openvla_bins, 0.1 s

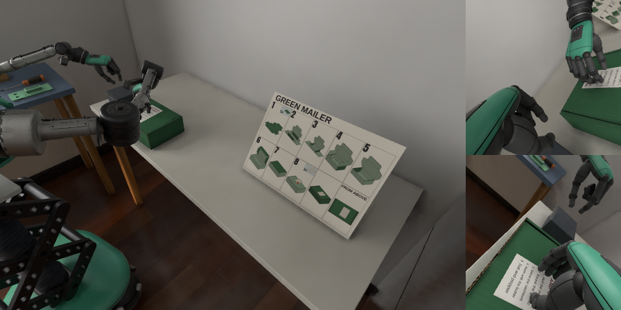R -375 -199 1087, 0 74 67, -74 -45 50, 35, tips 15 22 125, 21 73 126, 4 72 126, -12 73 122, -28 75 109. L -524 -337 1146, 36 66 66, -92 37 14, 9, tips 15 -30 124, 16 -64 125, 6 -43 74, -10 -40 66, -21 -39 60. Base. Camera 1477, 1 -75 -66

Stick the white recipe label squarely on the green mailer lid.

128 130 130 128 128 128 97 128 128 128 128 128 128 128 128 128 128 128 128 128 128 128 128 128 128 128 128 128 24 128 128 128 128 128 128 128 128 128 128 128 128 128 128 128 128 128 128
